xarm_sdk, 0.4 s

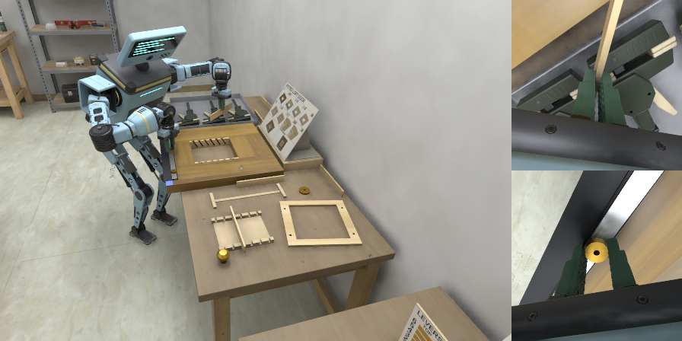R 424 -167 876, 0 0 -100, -1 100 0, 25. L 421 306 936, 0 0 -100, -100 -1 0, 6. Base. Camera 1496 -1259 1712, -39 74 -54, 87 49 4
right.set_servo_cartesian([424.5, -167.1, 875.9, 179.9, 0.0, -179.6])
right.set_gripper_position(191)
left.set_servo_cartesian([420.9, 305.8, 935.7, 180.0, -0.3, -89.3])
left.set_gripper_position(45)
base.move(0.0, 0.0, 0.0)

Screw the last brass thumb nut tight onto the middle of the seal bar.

right.set_servo_cartesian([425.4, -167.1, 874.9, 179.4, -0.4, -232.7])
right.set_gripper_position(2)
left.set_servo_cartesian([421.1, 305.8, 935.7, 180.0, -0.2, -89.3])
left.set_gripper_position(3)
base.move(0.3, -0.1, 0.0)
